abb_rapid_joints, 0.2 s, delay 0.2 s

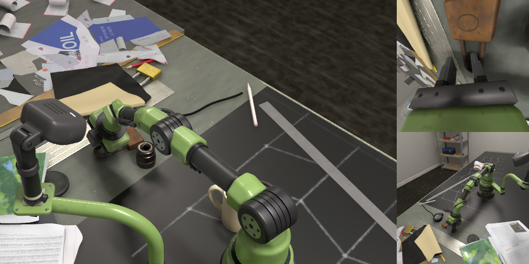R joints -38 87 34 -16 35 89, 424 316 27, 41 24 -88, -72 -51 -48, 33. Camera -689 178 1145, 71 -6 -70, -4 -100 4
MoveAbsJ [-37.8,86.9,34.3,-15.9,35.4,88.9], vmax, fine, tool0;
g_MoveTo 32.8;

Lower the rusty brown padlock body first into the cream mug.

MoveAbsJ [-41.1,86.1,33.0,-14.0,51.9,56.9], vmax, fine, tool0;
